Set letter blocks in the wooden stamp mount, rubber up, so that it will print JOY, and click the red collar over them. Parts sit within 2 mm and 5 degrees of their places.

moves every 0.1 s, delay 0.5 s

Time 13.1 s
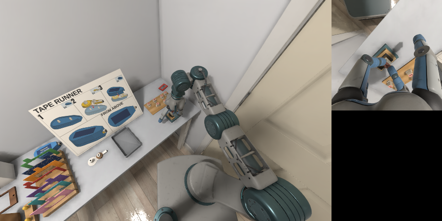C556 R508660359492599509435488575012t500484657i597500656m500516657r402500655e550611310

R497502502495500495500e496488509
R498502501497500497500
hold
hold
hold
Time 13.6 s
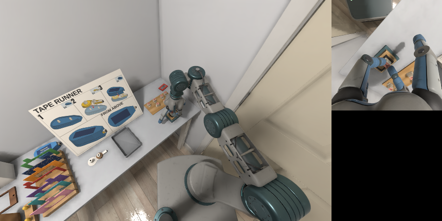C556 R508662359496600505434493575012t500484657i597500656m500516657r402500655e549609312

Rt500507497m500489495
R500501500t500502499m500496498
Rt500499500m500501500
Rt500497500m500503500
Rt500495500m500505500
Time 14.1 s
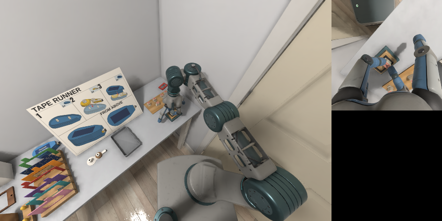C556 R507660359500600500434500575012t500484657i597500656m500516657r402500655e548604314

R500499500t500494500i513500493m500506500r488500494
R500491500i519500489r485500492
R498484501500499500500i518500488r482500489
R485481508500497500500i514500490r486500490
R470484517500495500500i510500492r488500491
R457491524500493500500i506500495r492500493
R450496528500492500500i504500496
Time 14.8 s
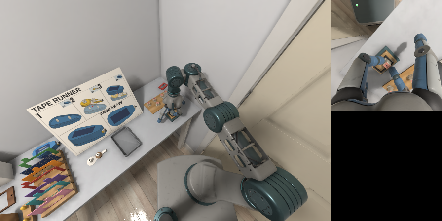C556 R507660359500600500434500575025t500478657i603500653m500522657r397500653e548604314

R447498530501491500500r498500498
R447500529501491500500i502500498
R455503524501492500500
R465507519502494500500
R479510512502497501500
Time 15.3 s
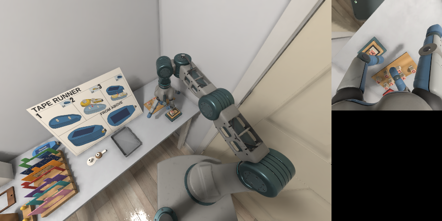C556 R493653366500600499428501570028t500476657i622500640m500524657r377500639e543596323

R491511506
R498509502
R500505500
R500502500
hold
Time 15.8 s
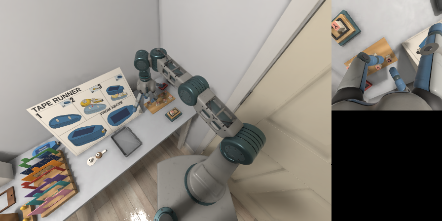C556 R471654379501600499419502559028t500476657i624500638m500524657r376500638e525596340

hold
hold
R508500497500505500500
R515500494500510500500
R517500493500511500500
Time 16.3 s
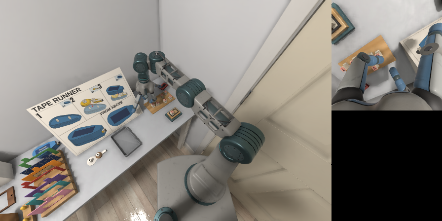C556 R469658380500600500419500559028t500476657i624500638m500524657r376500638e523601341

R513500494500510500500
R508501497500507500500
R505500498500504500500
hold
R501500500
hold
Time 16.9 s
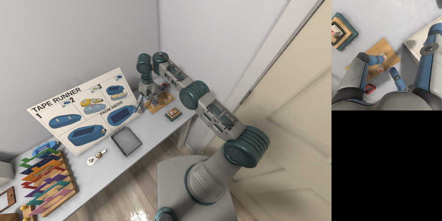C556 R474658378500600500426500568028t500476657i624500638m500524657r376500638e527602338

hold
R501507501498504502500
R501514501496508504500
R502517501497507503500
R500514500
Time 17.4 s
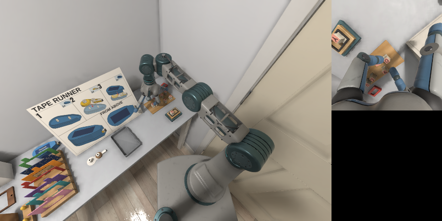C556 R477658377500600500431500573028t500476657i624500638m500524657r376500638e530602336

R499510500
R500506500
hold
hold
hold
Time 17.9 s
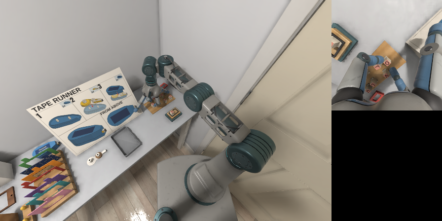C556 R477662377497600497437500578028t500476657i624500638m500524657r376500638e531603337

hold
R500501500t500504500m500495500
hold
Rt500504500m500495500
Rt500504500m500495500
Rt500504500m500495500
R500499500t500504500m500495500
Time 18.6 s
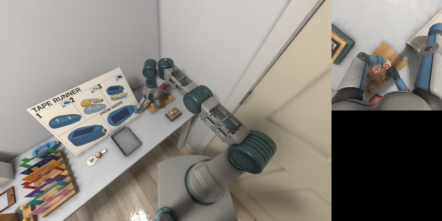C556 R477665377496600497437500578028t500476657i624500638m500524657r376500638e531606337

R500491500t500501499m500497498
R502482499t500505497i498500502m500491495r502500501
R508471496499500500500t500508495i494500505m500486492r505500505
R518466492498500499500t500509495i493500506m500485492r507500506
R535474485497499497500i493500506r507500505
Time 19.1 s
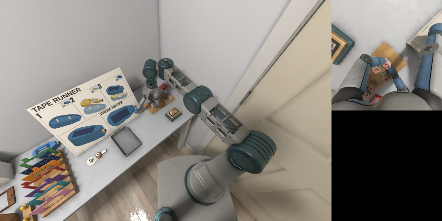C556 R477666377496600497437500578016t500482657i624500638m500517658r376500638e531606337

R548488479496499496500i493500505r507500505
R554497476495499496500i493500505r507500505
R551500477495499497500i493500505r507500505
R541502481495499497500i493500505r507500505
R530502486496499497500i493500505r507500505
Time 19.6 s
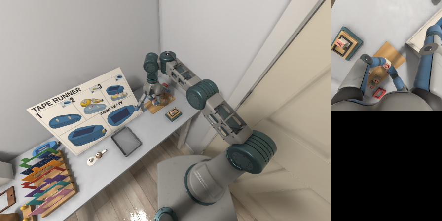C556 R480655376497600496437501578013t500484656i619500642m500516657r380500642e534595335

R518504492i495500503r507500504
R509505495i499500501
R503505498
Rr504500502
R500501500i502500498r504500502
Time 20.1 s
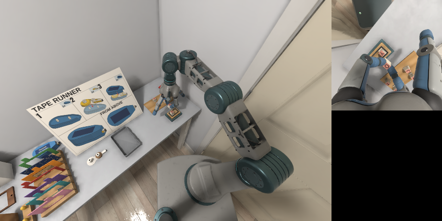C556 R505652365502599490436509577013t500484656i609500650m500516657r391500650e548588324

hold
hold
hold
R500505500
R500510500
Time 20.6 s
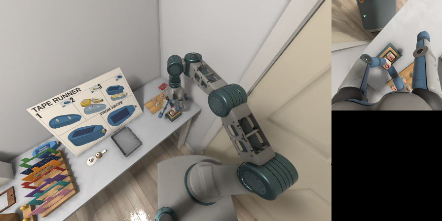C556 R510653362504599488436512576013t500484656i606500652m500516657r398500654e550589322

R500513499
R500512500
R500509500
R500506500
R499503501
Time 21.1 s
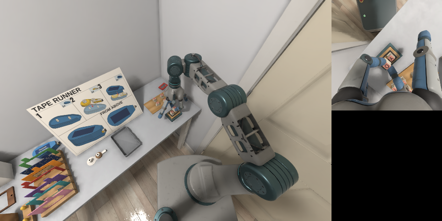C556 R510655362504599487436512576013t500484656i608500651m500516657r401500655e550590322

R498501501
R499501500502501502500
R501502498505500505500
R502502496506500506500
R502502497506500505500
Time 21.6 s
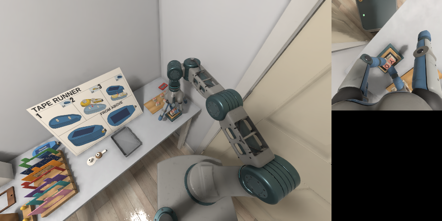C556 R510660362504599487436512576013t500484656i608500651m500516657r401500655e550595322

R501502498
R500501499501500501500
hold
hold
Rt500506498i501500499m500488494r501500500
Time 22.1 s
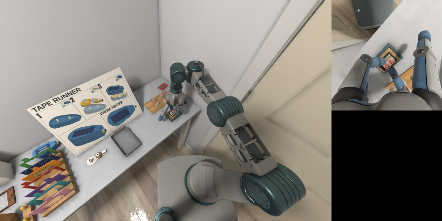C556 R510661361498600494436503577012t500484656i608500651m500516657r401500655e551600318

R500501500t500502499i501500500m500496498
Rt500499500m500501500r499500500
Rt500497500m500503500r499500500
Rm500503500
R500499500
R500492500t500501500i502500498m500503500r496500498
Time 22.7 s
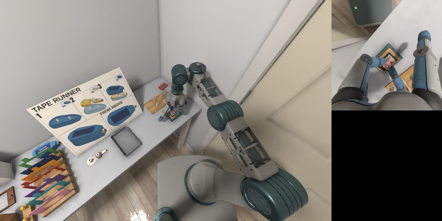C556 R510661361496600496436500577013t500484656i608500651m500515657r402500655e552603315

R499484502t500499500i507500495r486500492
R493480513r482500488
R486481526501500499500i506500495m500501500r483500488
R479488540501499498500t500499501i506500495r488500490
R474495549502499498500i506500495r492500493
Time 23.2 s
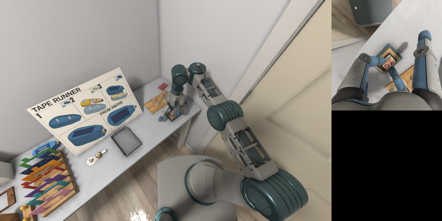C556 R510661361496600496436500577019t500480657i608500651m500519657r401500655e552603315

R471498553i506500495r495500496
R472500551503499499500i505500495
R477503543503499498500i504500496
R482508533
R489510520
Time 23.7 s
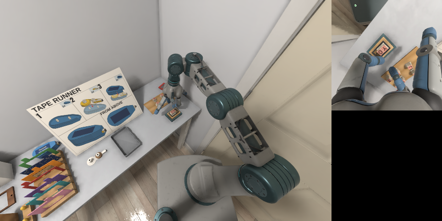C556 R505653371497600497435501576022t500479657i616500645m500521657r381500643e549594325

R496511509502500500500
R500509502r500500499
R501506500
hold
hold
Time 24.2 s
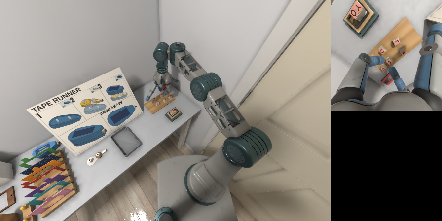C556 R492654395500600498434502575023t500479658i623500639m500521657r376500638e537596346

hold
R500508500
R500516501
R500517501
R500513500
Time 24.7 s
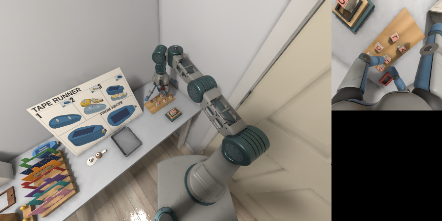C556 R491658397500600500434501575023t500479658i624500639m500521657r376500638e536601347

R500509499
R500505500
R500502500
hold
R500500500
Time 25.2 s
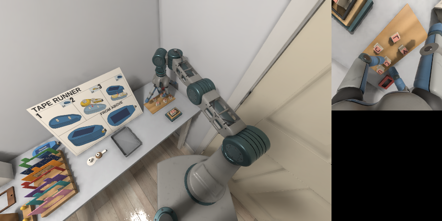C556 R491663397500600500434501575023t500479658i624500639m500521657r376500638e536606347

hold
Rt500505500m500496500
hold
R500501500t500505500m500496500
Rt500506500m500495500
Rt500502499m500497499
Rt500505496i498500502m500491495r502500502
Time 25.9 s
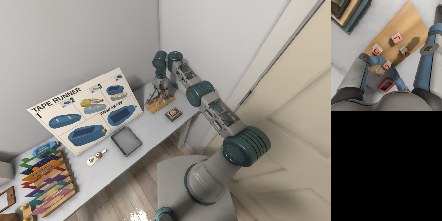C556 R491665397500600500434500575023t500479658i624500639m500521657r376500638e536609347

R500499500t500508494i494500505m500485491r506500505
R500491500t500510495i493500506m500485492r507500506
R501480498i493500506r507500506
R506470491t500509496i493500505r507500505
R512466482499500499500i493500505r507500505
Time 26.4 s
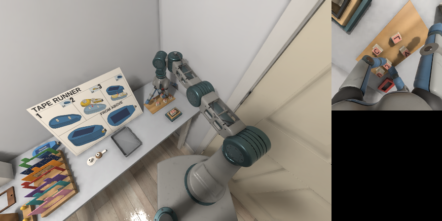C556 R491666397500600500434500575014t500485658i624500639m500518658r376500638e536609347

R523475467497500497500i493500505r507500505
R531489455495500496500i493500505r507500505
R535498449495500496500i493500505r507500505e523485467
R534500450495501497500i496500502r505500503
R527502460495501497500i499500500r501500500
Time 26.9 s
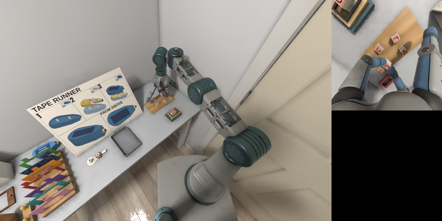C556 R492658395500600500434500575012t500485657i615500646m500516657r384500645e537602346

R521503470496500497500
R513504482497500498500i497500501r501500500
R507505490i495500503r505500502
R502505496498500500500i494500503r506500503
Ri495500503r506500503
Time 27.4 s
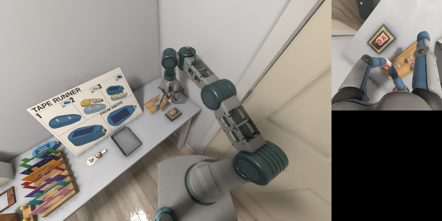C556 R507651374506600495435507575012t500485657i606500652m500516657r394500652e547592329

R500501500
hold
hold
hold
R501500499i501500499r501500500
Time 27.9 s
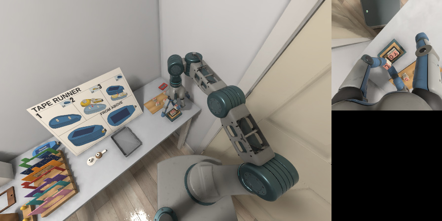C556 R513653364508599491435512575012t500485657i601500654m500516657r398500654e550591322

R501501499
R500504499
R500508499i498500500
R500510499
R499510500
R499509500
R499506499
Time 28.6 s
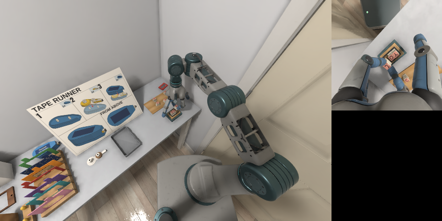C556 R513654364508599491435512575012t500485657i599500655m500516657r403500656e550591323

R499504499
R499503500
R499502501
R499501501
R500501500503500502500
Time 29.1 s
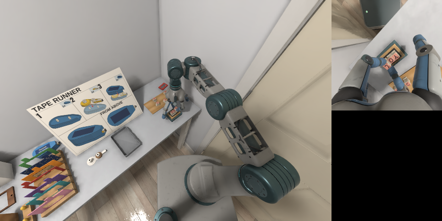C556 R513658364508599491435512575012t500485657i597500656m500516657r403500656e550596322

R502502499505500504500
R503503497506500505500
R502503498506500505500
R501502499
hold
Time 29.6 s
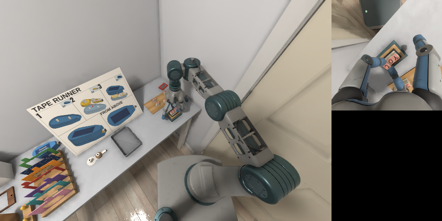C556 R512660364508599491435512575012t500485657i597500656m500516657r403500655e550598323

hold
hold
R500500499500500501500t500506497m500489495
R500501500t500502499m500496498
Rt500499500m500501500
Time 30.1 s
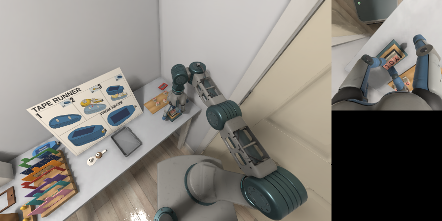C556 R513661363501600500435500576012t500485657i597500656m500516657r403500655e552605317

Rt500497500m500503500
Rt500495500m500505500
R500499500t500493500i513500493m500506500r488500494
R500489500t500495500i517500491m500504500r482500490
R501480500i520500488r485500491
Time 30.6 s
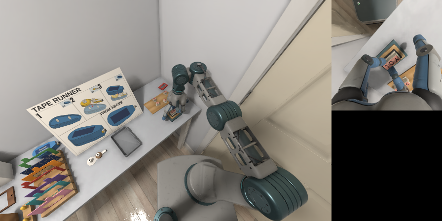C556 R513661363500600500435500576013t500484657i597500656m500517657r403500655e552605316

R501478500r486500490
R500482500i511500492r489500491
R499490500i507500494r491500493
R500496500
Ri502500498r497500498
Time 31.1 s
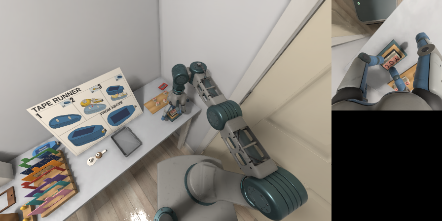C556 R513660363500600500435500576027t500477657i606500651m500523657r394500651e552603316

Ri501500499
Rt500500501m500501501
Rt500490504i497500503m500510504r504500504
Rt500468507i487500510m500533507r514500511
Rt500446503i477500515m500555503r524500516
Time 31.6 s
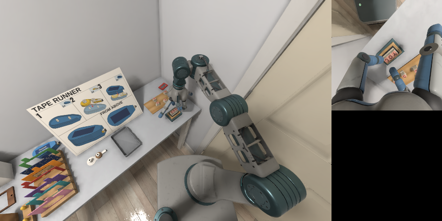C556 R513652363500600500435500576028t500476657i623500639m500523657r377500639e553596316

Rt500445496i474500515m500559496r526500515
Rt500461493i481500510m500542493
hold
Rr504500502
hold
R499500501t500506500i493500501m500494500r507500501
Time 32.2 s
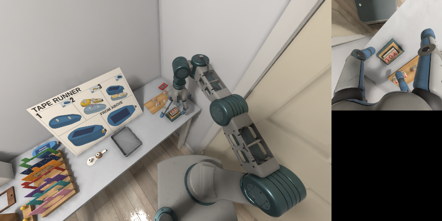C556 R513652363500600500435500576108t500435664i608500650m500562664r392500651e553596316

R497500508500503500500t500512500i487500500m500488500r513500500
R494500517500505500500t500512500m500488500
R490500530500509500500t500511500i490500500m500489500r510500500
R486500541500512500500t500511500i489500500m500489500r511500500
R483500551501514500500t500511500i489500500m500488500r511500500
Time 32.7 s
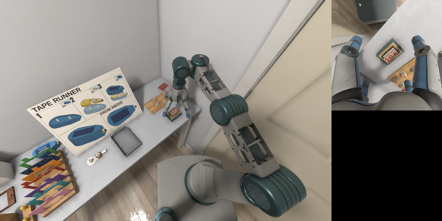C556 R513652363500600500435500576160t500407657i594500657m500593657r406500657e553596316

R481500556501516500500t500511500i489500500m500489500r511500500
R480499558501517500500t500511500i489500500m500489500r511500500
R480499558502517500500t500511500i489500500m500489500r511500500
R480499557502517500500t500511500i489500500m500489500r511500500
R481499556502516500500t500511500i489500500m500489500r511500500
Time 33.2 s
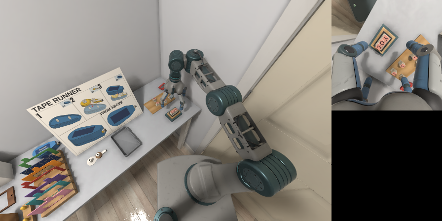C556 R508652378500600498447501585130t500426658i576500658m500575658r424500658e551595326

R483500549502514500500t500512500i489500500m500488500r511500500
R486501539502511500500t500512500i488500500m500488500r512500500
R491501527503508500500t500512500i488500500m500488500r512500500
R494502517502505499500t500506500i488500500m500494500r512500500
R498503509t500504500i494500500m500494500r506500500
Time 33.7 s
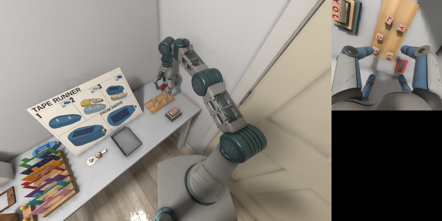C556 R498652408500600498475502597096t500443658i560500658m500559658r440500658e539594350

R499503504i498500499m500498499r502500499
Rt500505498i494500498m500492498r506500498
Rt500501500i497500500m500497500r502500500
Rt500499500i498500500
hold
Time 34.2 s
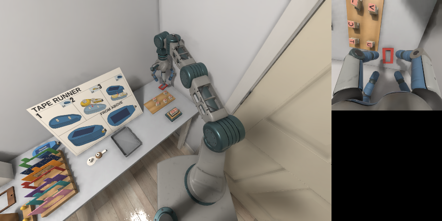C556 R493654423500600498490502599066t500459658i543500658m500544658r457500658e527595362

R500501500t500499500
R500508500
R500517500
R500526500
R500529500
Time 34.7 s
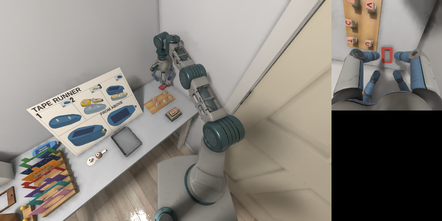C556 R493654424501600499490501600059t500461657i539500657m500539657r460500658e527598362

R499524500
R500516500
R500509500
R500505500
hold
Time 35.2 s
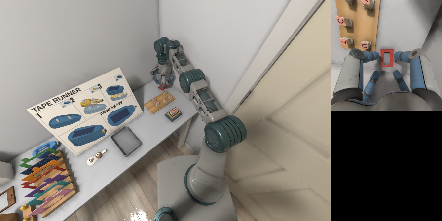C556 R493662423501600499490501599060t500460657i539500657m500539658r460500658e528604363

Rr501500500
hold
hold
Rt500506498i492500498m500491497r509500497
hold
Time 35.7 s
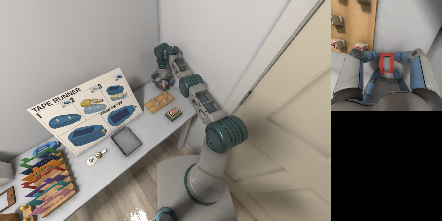C556 R493669424500600499490501599060t500460657i539500657m500539658r460500658e528612363

Rt500505499m500492498r508500498
Ri494500499m500493499r507500499
Rt500503500i493500499m500493499r507500499
Rt500505499i492500498m500492498r508500498
Rt500506498i492500497m500491497r510500497
R500498500i491500497m500490497r511500497
R500491500t500507498i489500496m500488496r512500496
R500478500i488500496m500487496r513500496
R500465499t500508498i487500496m500486495r514500495
